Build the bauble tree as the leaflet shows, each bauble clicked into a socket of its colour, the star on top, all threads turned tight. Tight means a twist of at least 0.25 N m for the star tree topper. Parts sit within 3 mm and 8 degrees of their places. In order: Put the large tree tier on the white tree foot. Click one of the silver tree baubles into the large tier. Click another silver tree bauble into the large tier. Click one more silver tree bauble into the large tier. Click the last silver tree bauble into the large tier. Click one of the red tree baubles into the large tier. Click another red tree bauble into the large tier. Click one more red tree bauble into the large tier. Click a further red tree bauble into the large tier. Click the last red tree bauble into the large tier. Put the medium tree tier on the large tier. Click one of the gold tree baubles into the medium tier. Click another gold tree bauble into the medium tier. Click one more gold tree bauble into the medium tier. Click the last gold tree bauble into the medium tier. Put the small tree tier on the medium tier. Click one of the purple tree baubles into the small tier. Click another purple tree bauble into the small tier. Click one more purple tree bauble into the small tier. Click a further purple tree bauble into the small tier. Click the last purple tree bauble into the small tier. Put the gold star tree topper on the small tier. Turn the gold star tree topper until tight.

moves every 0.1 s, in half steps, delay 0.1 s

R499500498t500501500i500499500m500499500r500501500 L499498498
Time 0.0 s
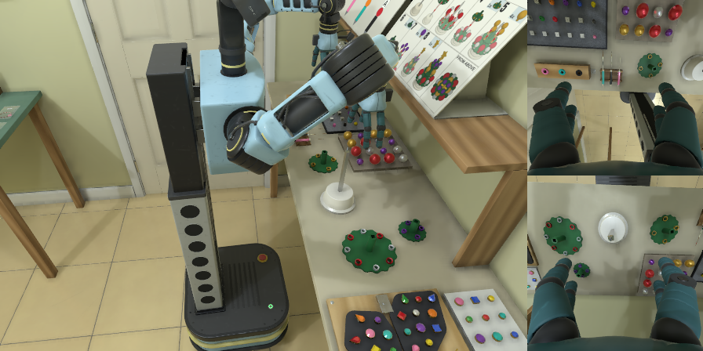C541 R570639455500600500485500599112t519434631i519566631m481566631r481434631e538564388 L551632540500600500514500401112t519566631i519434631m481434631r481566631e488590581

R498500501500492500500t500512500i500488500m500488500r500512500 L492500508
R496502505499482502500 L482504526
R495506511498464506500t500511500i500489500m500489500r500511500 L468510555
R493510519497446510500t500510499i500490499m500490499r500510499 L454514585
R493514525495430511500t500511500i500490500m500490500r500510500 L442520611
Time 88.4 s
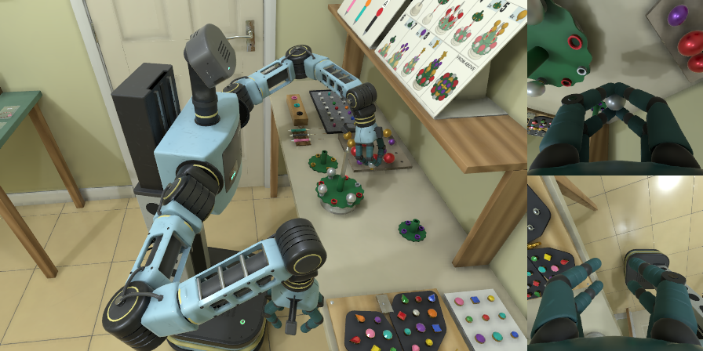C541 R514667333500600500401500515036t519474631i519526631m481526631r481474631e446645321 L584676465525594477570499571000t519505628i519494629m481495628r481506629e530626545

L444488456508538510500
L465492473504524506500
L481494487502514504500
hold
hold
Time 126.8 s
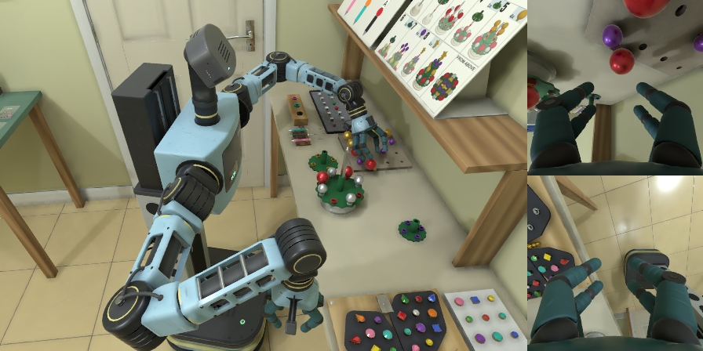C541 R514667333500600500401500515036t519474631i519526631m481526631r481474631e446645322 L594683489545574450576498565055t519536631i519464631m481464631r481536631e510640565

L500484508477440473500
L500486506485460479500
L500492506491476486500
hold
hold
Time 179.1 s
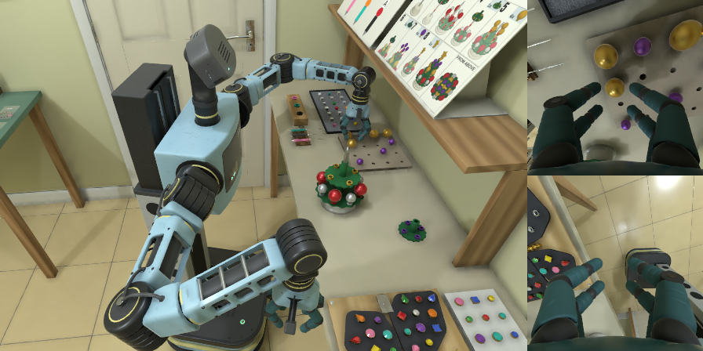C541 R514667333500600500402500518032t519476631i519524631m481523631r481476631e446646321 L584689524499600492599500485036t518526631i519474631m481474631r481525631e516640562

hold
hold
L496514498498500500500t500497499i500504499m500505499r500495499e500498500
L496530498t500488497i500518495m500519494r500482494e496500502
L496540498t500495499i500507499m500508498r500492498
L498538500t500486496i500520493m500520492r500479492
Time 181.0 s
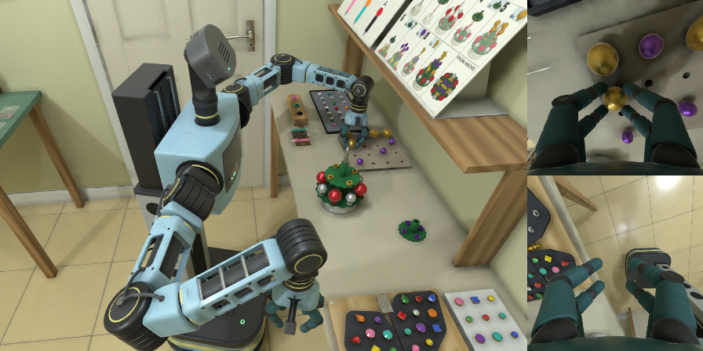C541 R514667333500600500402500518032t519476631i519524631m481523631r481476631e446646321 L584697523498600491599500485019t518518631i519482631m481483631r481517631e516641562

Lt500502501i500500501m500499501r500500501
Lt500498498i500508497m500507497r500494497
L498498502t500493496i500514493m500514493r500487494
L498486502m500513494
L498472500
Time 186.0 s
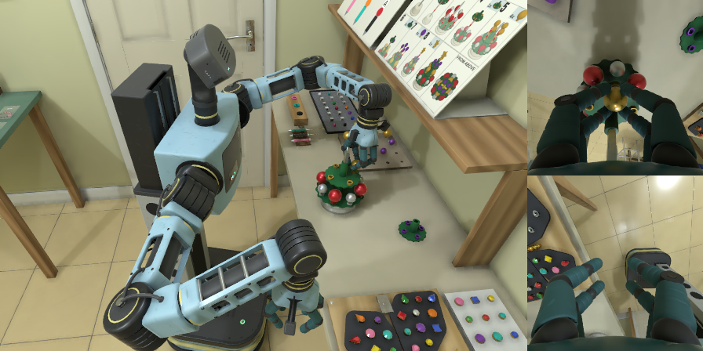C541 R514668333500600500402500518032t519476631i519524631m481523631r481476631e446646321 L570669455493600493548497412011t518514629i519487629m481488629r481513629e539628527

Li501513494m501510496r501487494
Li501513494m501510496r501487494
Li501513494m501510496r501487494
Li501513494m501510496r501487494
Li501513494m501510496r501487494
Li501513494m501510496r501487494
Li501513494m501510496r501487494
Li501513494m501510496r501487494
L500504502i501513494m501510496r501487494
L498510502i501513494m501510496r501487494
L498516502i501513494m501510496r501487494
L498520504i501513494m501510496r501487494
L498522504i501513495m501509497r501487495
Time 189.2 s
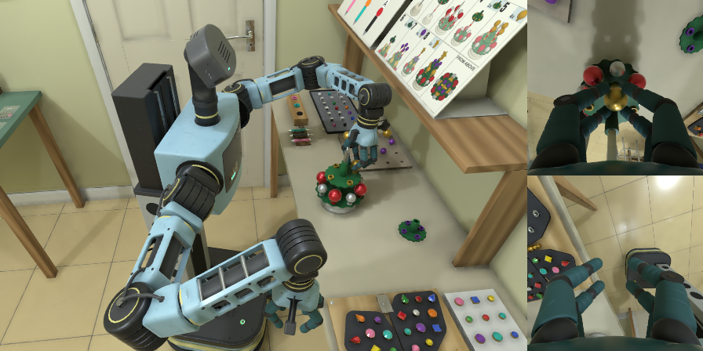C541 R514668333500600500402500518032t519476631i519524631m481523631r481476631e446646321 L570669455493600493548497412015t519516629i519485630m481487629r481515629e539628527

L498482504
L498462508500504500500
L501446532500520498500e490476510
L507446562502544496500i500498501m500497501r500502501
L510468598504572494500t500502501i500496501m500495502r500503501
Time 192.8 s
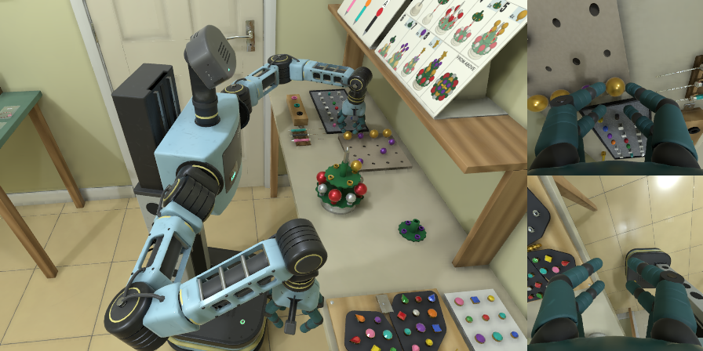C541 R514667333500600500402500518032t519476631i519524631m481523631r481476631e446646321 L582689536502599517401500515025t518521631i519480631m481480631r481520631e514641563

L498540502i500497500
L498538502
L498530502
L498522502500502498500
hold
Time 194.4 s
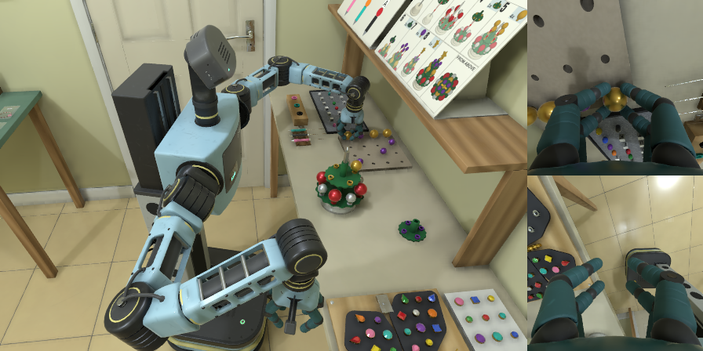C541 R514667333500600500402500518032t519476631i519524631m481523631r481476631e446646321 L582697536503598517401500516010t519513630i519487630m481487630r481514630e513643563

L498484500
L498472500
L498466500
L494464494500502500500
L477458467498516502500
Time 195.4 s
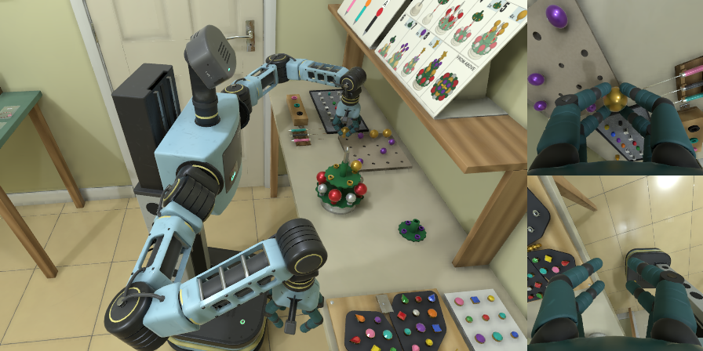C541 R514667333500600500402500518032t519476631i519524631m481523631r481476631e446646321 L574684523506599513407501537010t519513629i519487630m481487630r481514630e512641564

L410444364492570508500e535478474
L412444362492570508500e548476462
L414444362494568508500e558468449
L416444359496566506500e567464433
L424446355496562506500e574458415
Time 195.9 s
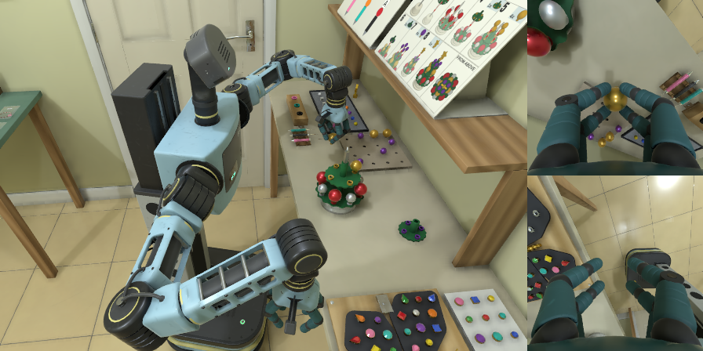C541 R514667333500600500402500518032t519476631i519524631m481523631r481476631e446646321 L559674498507600506431500573010t519513629i519487630m481487630r481514630e519635559

L432448351498556504500e578454397
L449450344498548502500e577452377
L467454343500538496500e568450363
L494462358502520490500
L513470381503504486500
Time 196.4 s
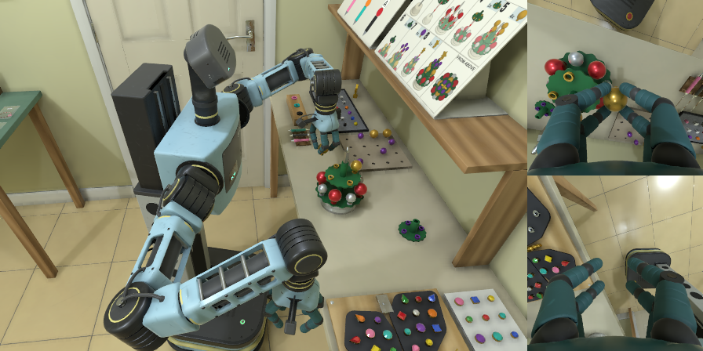C541 R514668333500600500402500518032t519476631i519524631m481523631r481476631e446646321 L545662466507600503467499594010t519513629i519487630m481487630r481514630e534626538

L524480417503494486500
L524486447501492488500
L517492473500494490500
hold
hold
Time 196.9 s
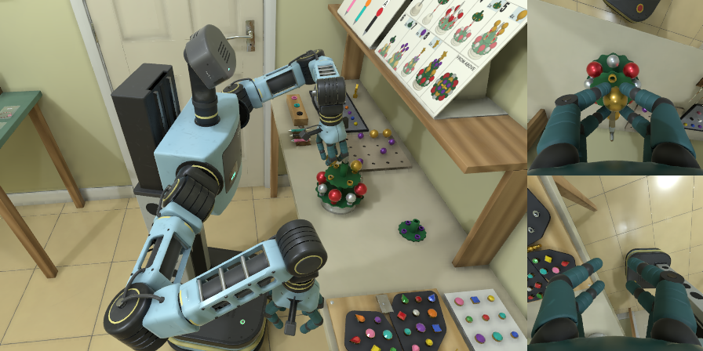C541 R514668333500600500402500518032t519476631i519524631m481523631r481476631e446646321 L549658449514599506467499594010t519513629i519487630m481487630r481514630e539620520

hold
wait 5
L498500504
hold
Lt499493498i501514495m501515494r501484493
Li501514495m501515494r501484493
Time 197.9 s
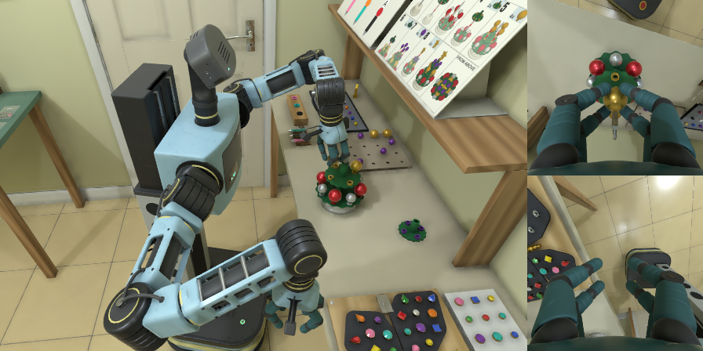C541 R514668333500600500402500518032t519476631i519524631m481523631r481476631e446646321 L549658448517598506466500594010t519513629i519487630m481487630r481514630e539620520

Li501514495m501515494r501484493
Li501513494m501514494r501484493
hold
L500510502
L500530502500500502500
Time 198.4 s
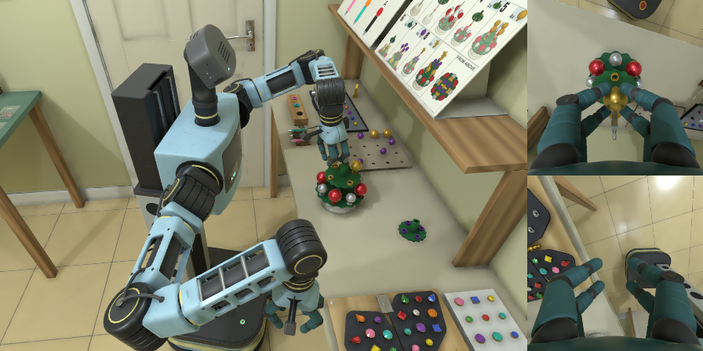C541 R514668333500600500402500518032t519476631i519524631m481523631r481476631e446646321 L549658448517598506466500594010t519514630i519488630m481487630r481514630e539620520

L502546502
L500550502
L500544502t500492497i501513494m501514494r501484493
L498536502i501513494m501514494r501484493
L498526502500500500500i501513494m501514494r501484493
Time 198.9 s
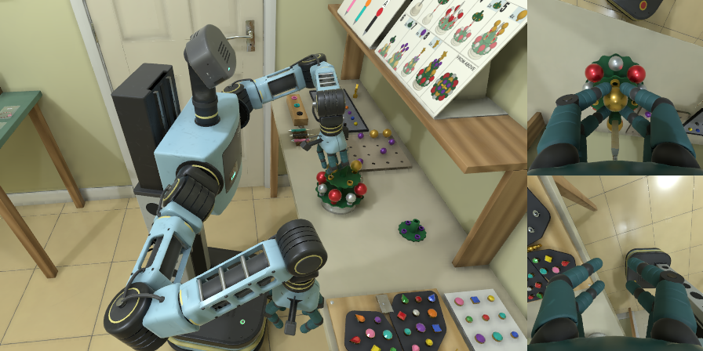C541 R514668333500600500402500518032t519476631i519524631m481523631r481476631e446646321 L550666448516599506466499594010t519514630i519488630m481487630r481514630e540624520

L498518502t499492497i501513494m501514494r501484493
L498512502i501513494m501514494r501484493
Li501513494m501514494r501484493
Li501513494m501514494r501484493
Li501513494m501514494r501484493
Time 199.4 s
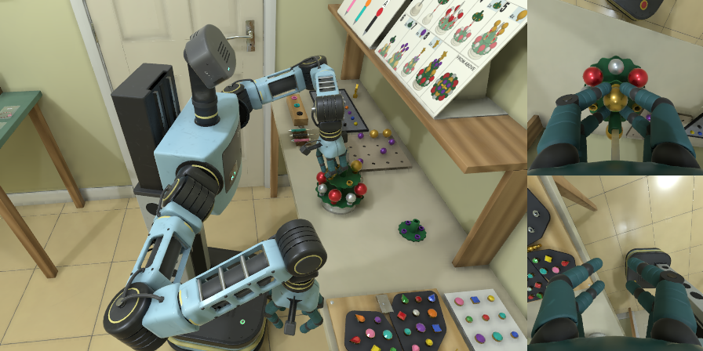C541 R514668333500600500402500518032t519476631i519524631m481523631r481476631e446646321 L550669448516599506466500594010t519513630i519488630m481487630r481514630e540625520

Li501513494m501514494r501484493
Li501513494m501514494r501484493
Li502513494m502514494r501483493
Li502513494m502514494r502483493
Li502513494m502514494r502483493
Li502513494m502514494r502484493
Li502513494m502514494r502484493
Li502513494m502514494r502484493
L500502502i502513494m502514494r502483493
L500506502i502513494m502514494r502483493
L500512502i502513494m502514493r502483492
L500518502i502513495m502514494r502483493
L500522502i502513495m502514494r502484493
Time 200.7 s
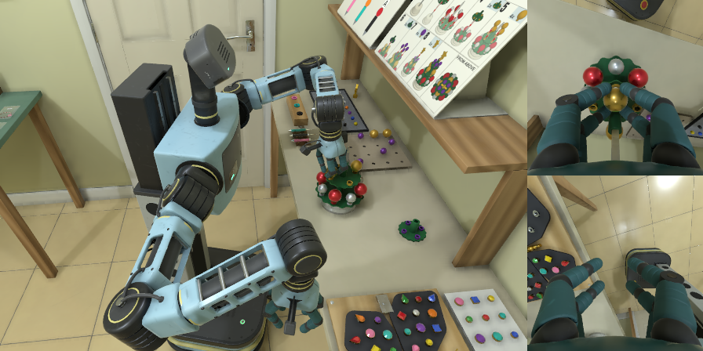C541 R514667333500600500402500518032t519476631i519524631m481523631r481476631e446646321 L550669448516599506466500594009t519513630i519488630m481488630r481514630e540626520

Li502513495m502514494r502484493
L502516502t500492497i500514494
L502508502
L500498500
L500492502
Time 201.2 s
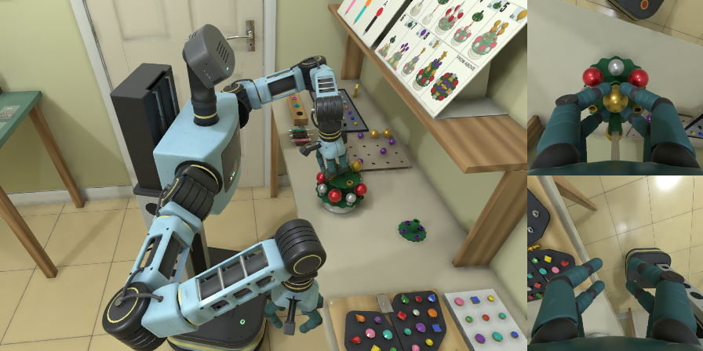C541 R514668333500600500402500518032t519476631i519524631m481523631r481476631e446646321 L550670448516599506466500594009t519513630i519488630m481488629r481514630e541626520

L500488502
L500488502
hold
hold
hold
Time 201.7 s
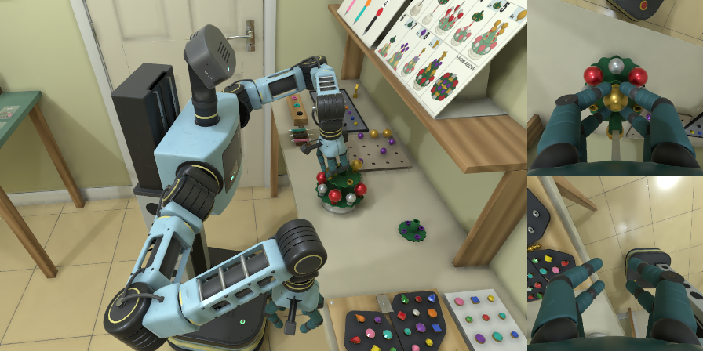C541 R514667333500600500402500518032t519476631i519524631m481523631r481476631e446646321 L550668448515599506466499594009t519513630i519488630m481488629r481514630e540625520

hold
L498498502
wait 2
L498502502t500496498i500507497m500507497r500492497
L498504502t500501500i500499500m500501500r500501500
L498506502t500502500i500498500m500498500r500502500
L498506502t500504500i500496500m500496500r500504500
L498504502
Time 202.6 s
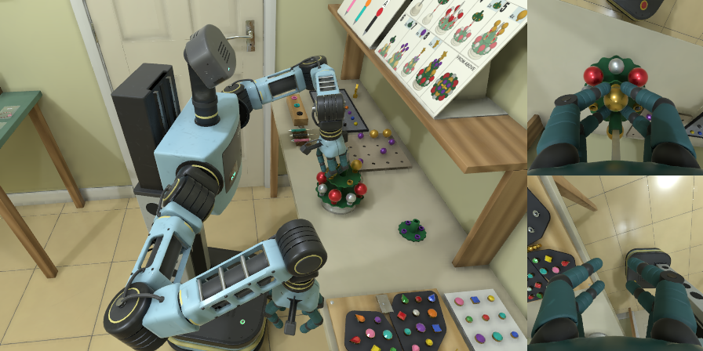C541 R514668333500600500402500518032t519476631i519524631m481523631r481476631e446646321 L550669448515599506466499594012t520515630i519486630m481487630r481516631e540625520

L498498502
L498480502
L496458506i500498500m500499500e492474498
L481446533500508502500t499501501i500497501m500497501r500501500e485476527
L467448565498516504500t499502501m500497501
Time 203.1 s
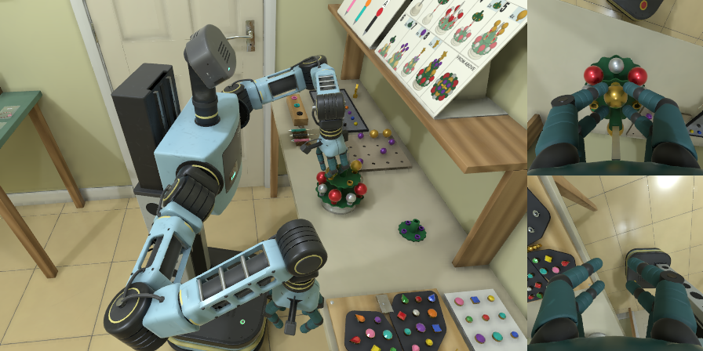C541 R514668333500600500402500518032t519476631i519524631m481523631r481476631e446646321 L550667448515599506466499594018t520518630i519483630m481484630r481519631e540624520

L471476607500512502500m500497501
L490506639502498496500i500498501r500501501
L524534649506476490500t500501500
L554548648507458486500
L578554639511442482500m500499500e452536584
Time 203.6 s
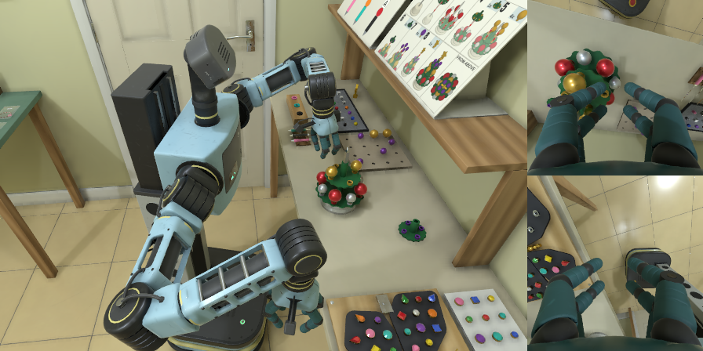C541 R514667333500600500402500518032t519476631i519524631m481523631r481476631e446646321 L547663467517598506468500595023t519520631i519480631m481481631r481520631e533626539

L594556632513434479500e459530564
L602556628517430479500
L605554626519430479500
L607554625519430481500
L610552627519432483500
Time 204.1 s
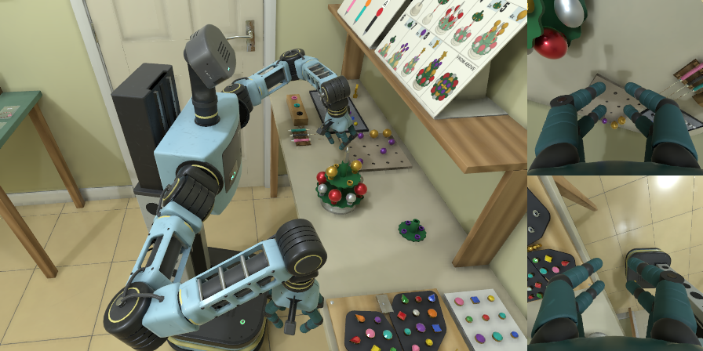C541 R514667333500600500402500518032t519476631i519524631m481523631r481476631e446646321 L566674494523595523432499573024t519520631i519480631m481480631r481520631e526632552

L610550629517434487500
L608546632516436489500
L606544630506438496500
L603540626494438498500
L599534614476440501500
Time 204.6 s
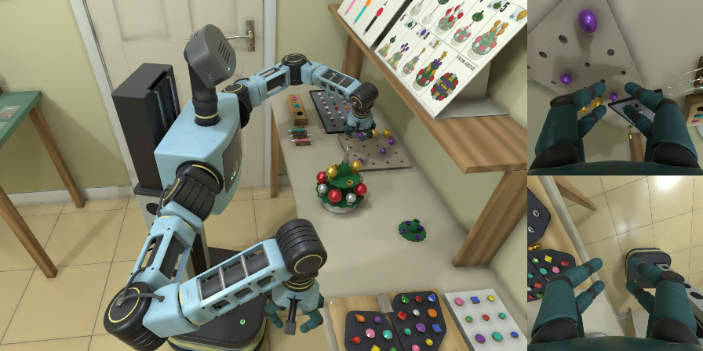C541 R514668333500600500402500518032t519476631i519524631m481523631r481476631e446646321 L588684519514590541406499535024t519520631i519480631m481480631r481520631e527637551

L592530600462444502500
L577522579454452500500
L563518557454460498500
L544512538464470496500
L529508525474480495500
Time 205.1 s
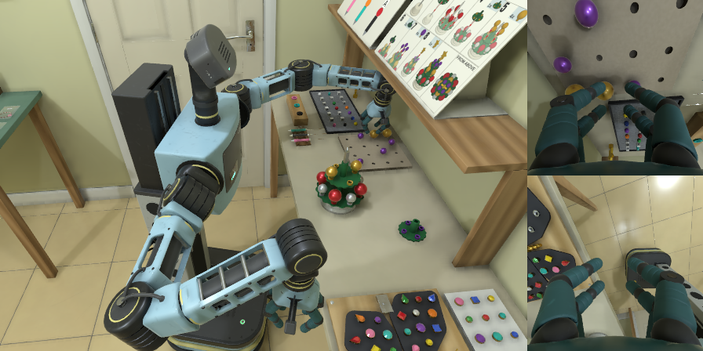C541 R514667333500600500402500518032t519476631i519524631m481523631r481476631e446646321 L604689536499597524400499501024t519520631i519480631m481480631r481520631e532640545

hold
L506502508492496496500
hold
hold
hold
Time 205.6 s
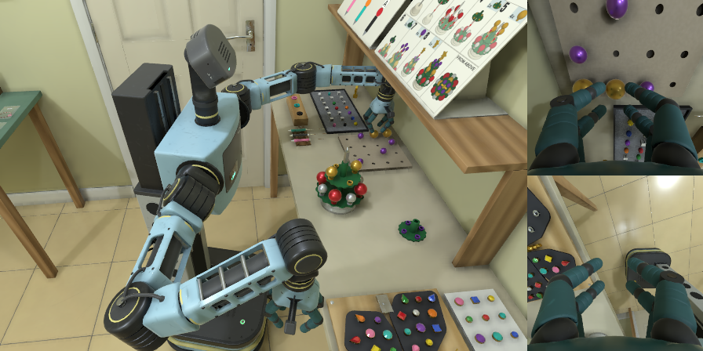C541 R514667333500600500402500518032t519476631i519524631m481523631r481476631e446646321 L609691540499600508401500489024t519520631i519480631m481480631r481520631e534641543

hold
hold
hold
hold
L498498498
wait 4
L496512500t500503501i500497500m500497501r500503500
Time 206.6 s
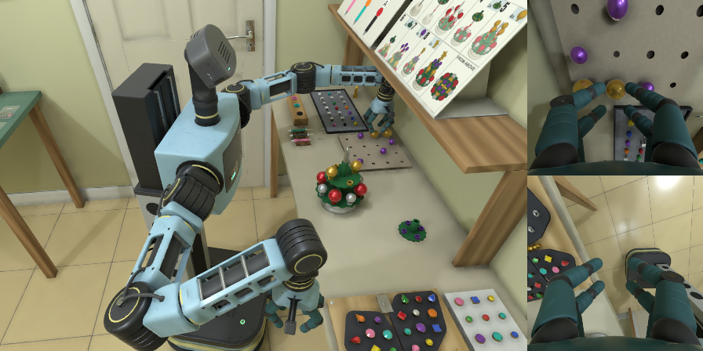C541 R514667333500600500402500518032t519476631i519524631m481523631r481476631e446646321 L610691539499600508401500489024t519520631i519480631m481480631r481520631e534641543

L496524500502500500500
L496532500t500503500m500497500
L498530500
L498524498
L498516500
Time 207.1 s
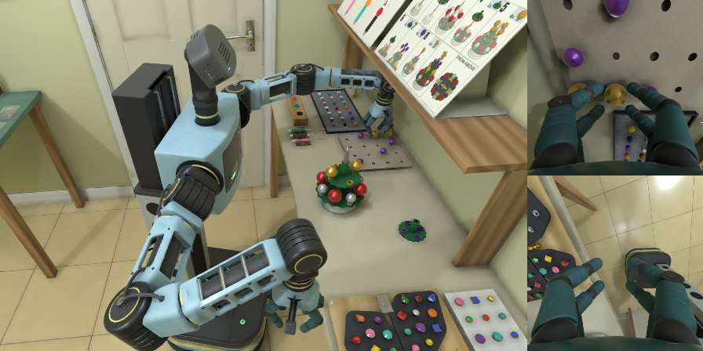C541 R514667333500600500402500518032t519476631i519524631m481523631r481476631e446646321 L609695539499600509401500489030t519523631i519477631m481477631r481523632e533642543

L498508500
hold
hold
hold
L498500500t500495500i500507499m500505500r500493499
Lt500489500i500512499m500511500r500488499
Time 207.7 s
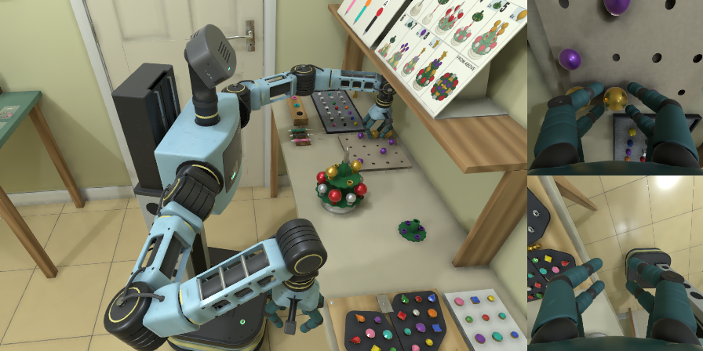C541 R514667333500600500402500518032t519476631i519524631m481523631r481476631e446646321 L609697539499600509401500489030t519524631i519477631m481477631r481523632e533643543

Lt500489500i500511500m500511500r500489500
Lt500497499i500506498m500505498r500494498
Lt500496498i500510496m500509496r500490496
Lt500492496i500516493m500515493r500483492
Lt500491496i500515493
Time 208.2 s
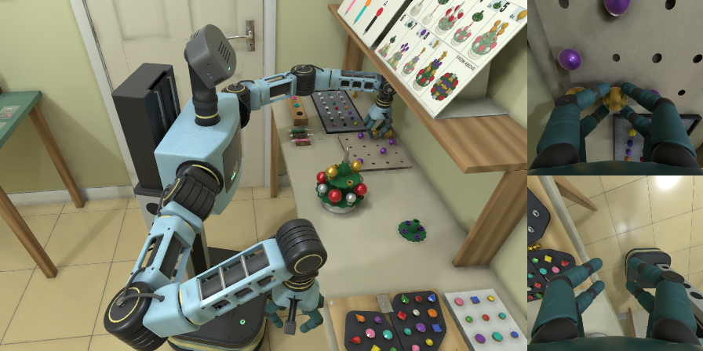C541 R514667333500600500402500518032t519476631i519524631m481523631r481476631e446646321 L609697539499600509401500489013t519515630i519486630m481485630r481515631e533643543

L498496500i500514494
L496484500m500511496r500484493
L498472500m500511495r500485493
L498468500
L496470496502504502500
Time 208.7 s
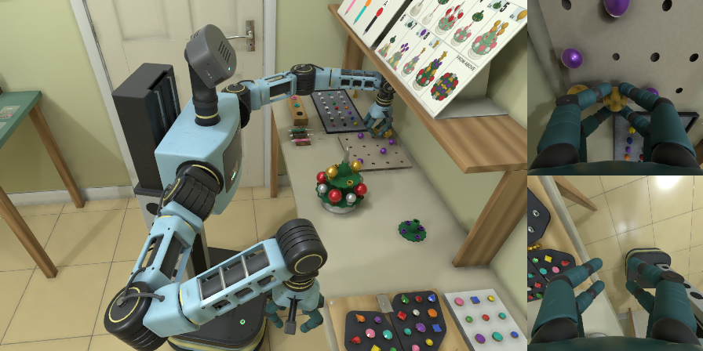C541 R514667333500600500402500518032t519476631i519524631m481523631r481476631e446646321 L609695539499600509401500489008t519512628i519488630m481489629r481514630e533643543

L487474475514518501500
L480476447526536501500
L471478421538552498500
L466480403542560496500e498480500
L461480390542564492500
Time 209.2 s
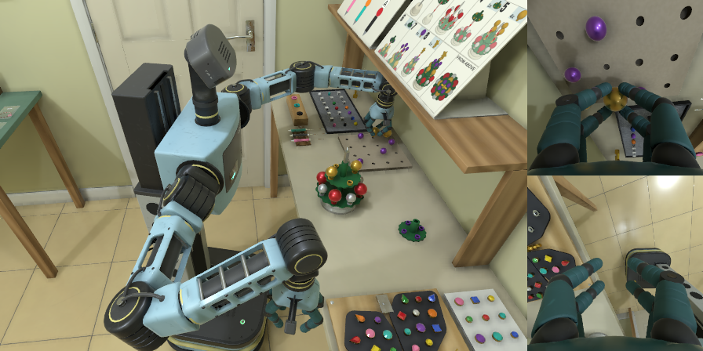C541 R514667333500600500402500518032t519476631i519524631m481523631r481476631e446646321 L607690531503597523400501509008t519512628i519488630m481488629r481514630e533640544

L461478382538566490500
L458470370532566489500
L460462362524564491500
L462454356514558493500
L464448355504550498500
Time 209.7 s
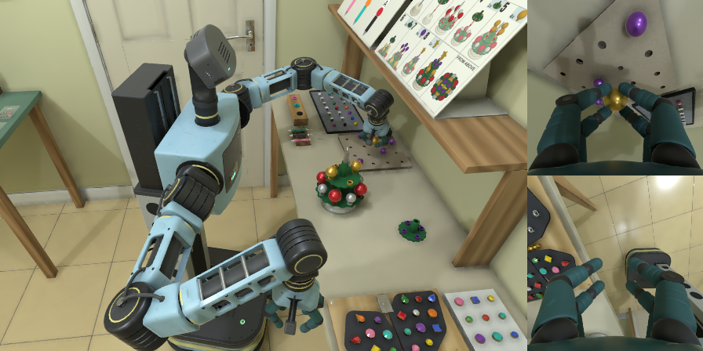C541 R514667333500600500402500518032t519476631i519524631m481523631r481476631e446646321 L599684506525588540415500552008t519512628i519488630m481488629r481514630e534636542

L466442355496536504500
L466438357490524508500e527454421
L466436357485510515500e526450405
L464436359481496517500e520444397
L460438360477476519500e513450387
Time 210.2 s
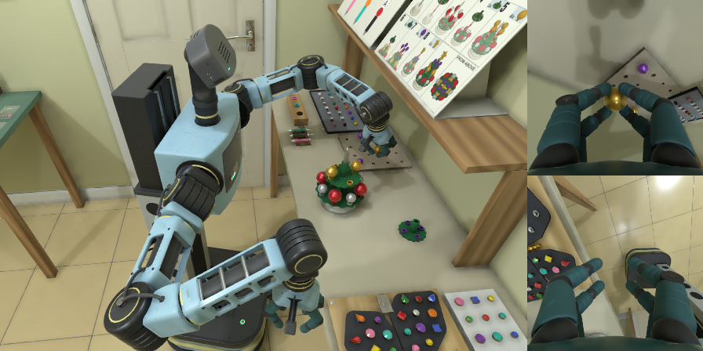C541 R514668333500600500402500518032t519476631i519524631m481523631r481476631e446646321 L593673477529591531427500569008t519512628i519488630m481488629r481514630e539629529

L454440362475456517500e507456380
L446444364471432517500e499458378
L436448373469412513500e491464394
L423456391468396509500e485460427
L414464416470388505500e484466465
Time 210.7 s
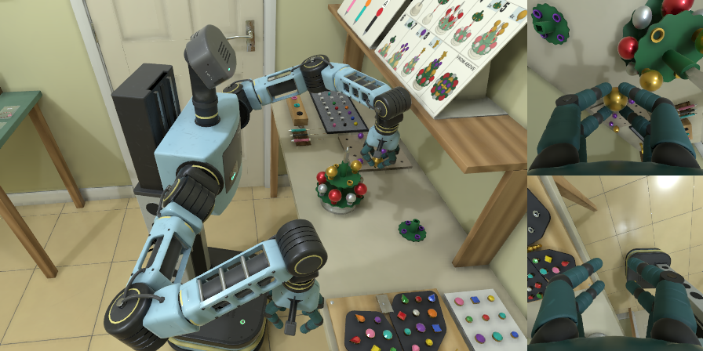C541 R514668333500600500402500518032t519476631i519524631m481523631r481476631e446646321 L582661449508598521407500536008t519512628i519488630m481488629r481513630e540620506

L412476450476394501500
L415486480484408501500
L432494501490432500500
L448498510494454502500
L470500511498474502500
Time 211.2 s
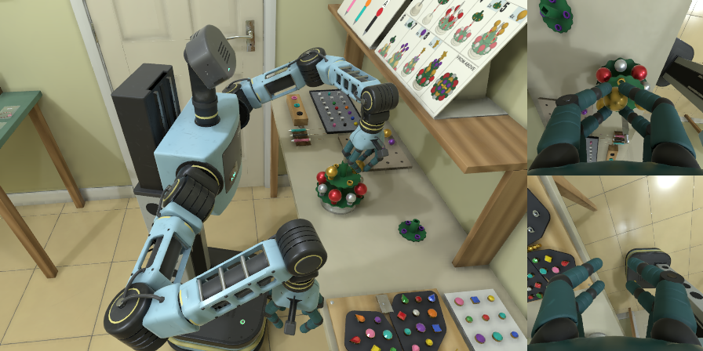C541 R514668333500600500402500518032t519476631i519524631m481523631r481476631e446646321 L567658440498599510403501476008t519512628i519488630m481488629r481513630e538614505

L484500507
hold
hold
hold
hold
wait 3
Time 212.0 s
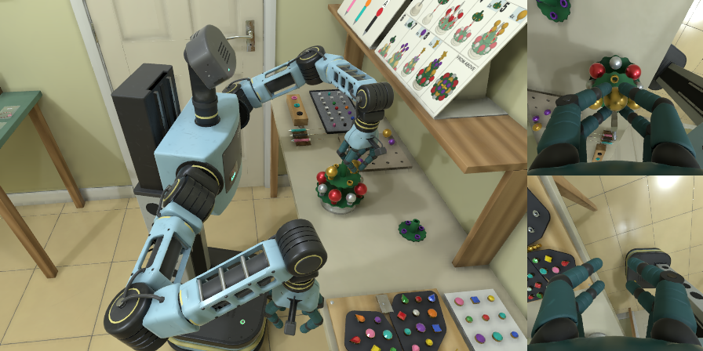C541 R514668333500600500402500518032t519476631i519524631m481523631r481476631e446646321 L563658441496600509406500465008t519512628i519488630m481488629r481513630e537613507

L498498504
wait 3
L500520504498500498500
L500540504496500498500
L500552504
L500548504
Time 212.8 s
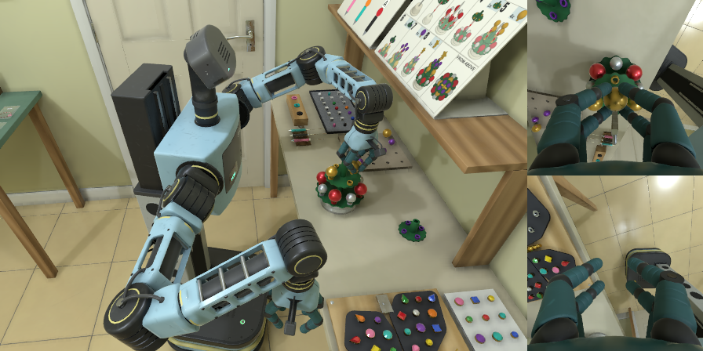C541 R514668333500600500402500518032t519476631i519524631m481523631r481476631e446646321 L564660442497600508406500465008t519512628i519488630m481488629r481513630e538614508

L500538504498500498500
L498530504
L498522502
L498516502
hold
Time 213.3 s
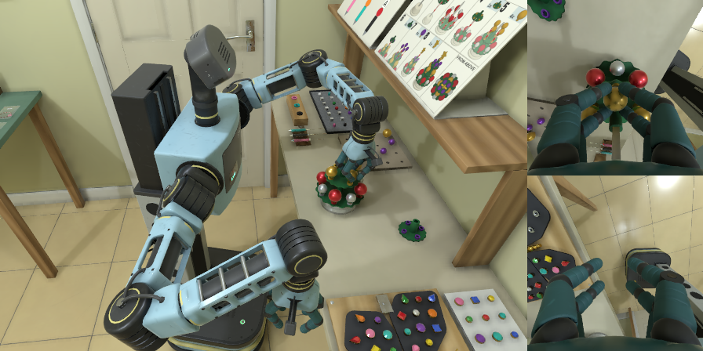C541 R514668333500600500402500518032t519476631i519524631m481523631r481476631e446646321 L564668442498600507406500466008t519512628i519488630m481488629r481513630e539618510

L498504502
hold
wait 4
L498508502
L498512504
L498518504
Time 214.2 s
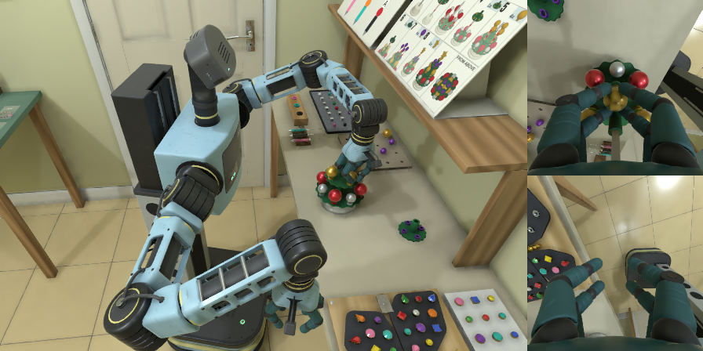C541 R514668333500600500402500518032t519476631i519524631m481523631r481476631e446646321 L564669442498600507406500466008t519512628i519488630m481489628r481513630e539618510

L498522504
L500522504
L500518504
L500510504
L500500502
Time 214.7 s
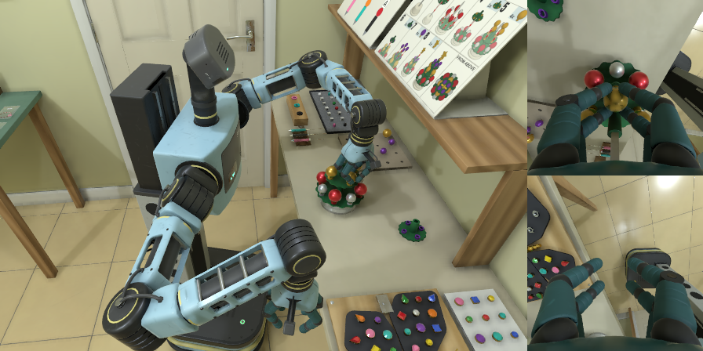C541 R514668333500600500402500518032t519476631i519524631m481523631r481476631e446646321 L564670442498600507406501466007t519512628i519488629m481489628r481513630e540619511

L500492502
L500488502
hold
hold
hold
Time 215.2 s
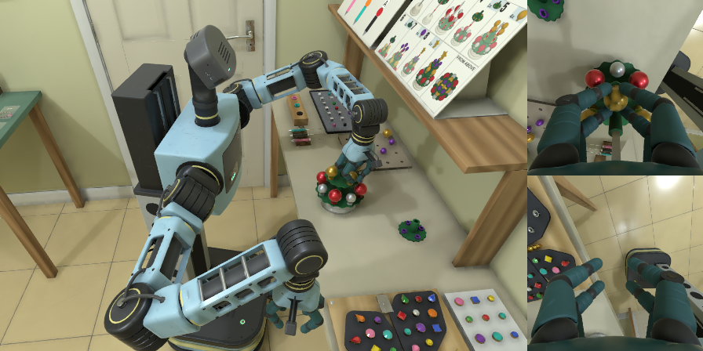C541 R514668333500600500402500518032t519476631i519524631m481523631r481476631e446646321 L564669442498600507406500465008t519512629i519488629m481489628r481514630e539618510

hold
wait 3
L498500504t499496499i500511495m500509497r500486494
L498502504t499501501i500503499m500502500r500494498e500496496
L498506502t499506502i500494501m500494502r500503500e498496498
L498506502t499508502i500491502m500491503r500506501
